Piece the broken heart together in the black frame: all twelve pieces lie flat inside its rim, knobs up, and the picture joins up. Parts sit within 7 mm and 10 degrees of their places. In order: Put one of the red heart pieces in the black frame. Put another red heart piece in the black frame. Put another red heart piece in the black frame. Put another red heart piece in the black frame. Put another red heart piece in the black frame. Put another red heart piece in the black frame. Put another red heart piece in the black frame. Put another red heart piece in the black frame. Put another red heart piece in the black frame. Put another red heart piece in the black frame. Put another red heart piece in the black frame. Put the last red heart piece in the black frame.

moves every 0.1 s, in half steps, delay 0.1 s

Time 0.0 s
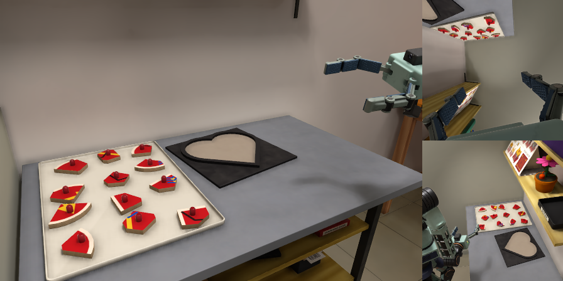C524 R564535399402512483520525405138e626442392

hold
B501502498
B505506492
B510512485
B514518477
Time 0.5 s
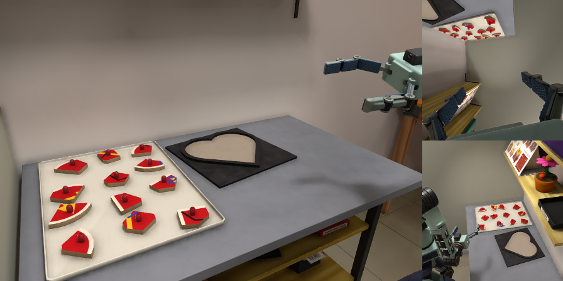C524 R562535399402512485517525405138e624442392

B518524470
B522528465
B525531461
B527533458
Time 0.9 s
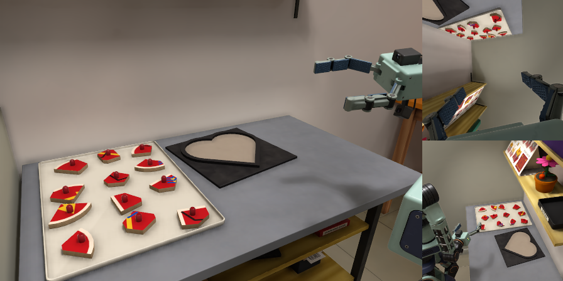C524 R554535402401512497506525403138e615442387

B528533456
B528534456
B527533457
B525531461
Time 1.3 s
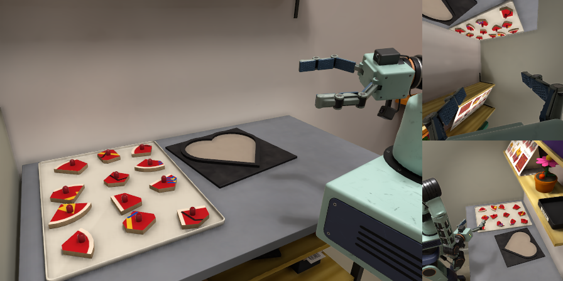C524 R545535406401512509495525403138e603442384

B522527465
B519524469
B515519475
B511514482
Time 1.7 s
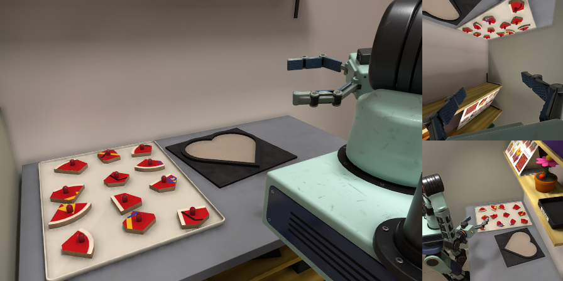C524 R539535409402512518486525404138e595442382

B506508490
hold
hold
hold
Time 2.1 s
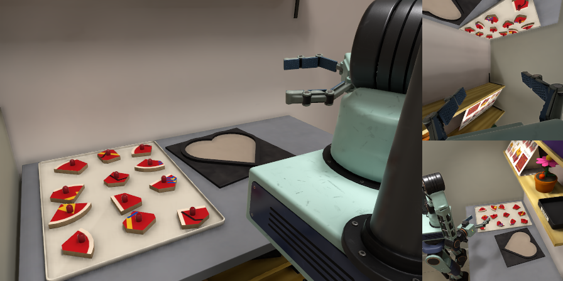C524 R538535410403512520484525405138e593442382

hold
R484510505506494495460
R464522510514488488460
R439538521523480477460
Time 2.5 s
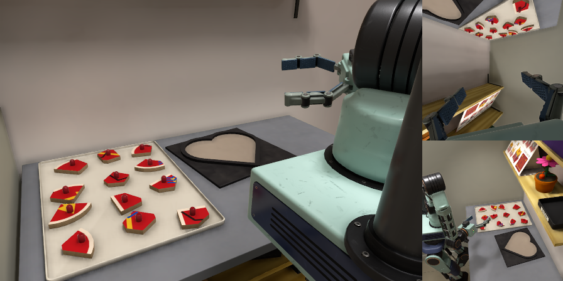C524 R534538411402515516489530405132e592442384

R422550529530474470460
R412556536536470467460
R407558539538468464460
R403558541539468462460
